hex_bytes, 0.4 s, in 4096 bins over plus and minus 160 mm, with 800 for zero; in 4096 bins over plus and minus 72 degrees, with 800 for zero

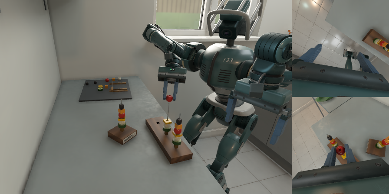R 101 304 661, -13 71 -70, -98 0 19, 27. L 285 276 417, 0 100 0, -59 0 80, 110. Base. Camera 508, 1 42 91, 100 -3 0

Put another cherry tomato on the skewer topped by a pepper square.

69A7FA973800800800C52800800800800800800000800800800
